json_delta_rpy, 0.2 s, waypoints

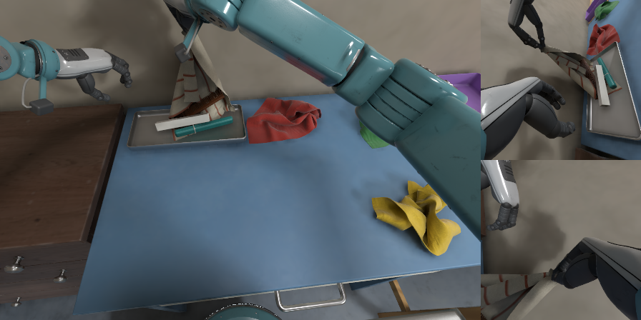R 695 55 1039, 58 1 -81, 65 59 47, 0, tips 15 39 124, 18 48 125, 4 48 126. L 648 240 931, 36 -1 -93, -59 77 -24, 40, tips 15 -19 124, 21 -75 125, 4 -74 125. Base. Head -6 54. Camera 178 -7 1263, 58 -6 -81, -10 -99 0

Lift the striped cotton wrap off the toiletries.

{"right": {"position": {"x": -5.9, "y": -6.5, "z": -9.2}, "rotation": {"roll": -0.4, "pitch": 1.0, "yaw": 0.5}, "thumb": {"thumb_x": 1.9, "thumb_y": 17.3, "thumb_z": -6.9}, "index": {"index_x": 1.5, "index_y": -11.5, "index_z": -5.0}, "middle": {"middle_x": 0.7, "middle_y": -7.2, "middle_z": -4.1}}, "left": {"position": {"x": 0.0, "y": -0.1, "z": 0.1}, "thumb": {"thumb_x": 0.1, "thumb_y": 0.3, "thumb_z": 0.4}, "index": {"index_x": 0.5, "index_y": -0.7, "index_z": 0.4}, "middle": {"middle_x": -0.2, "middle_y": 0.4, "middle_z": 0.1}}}
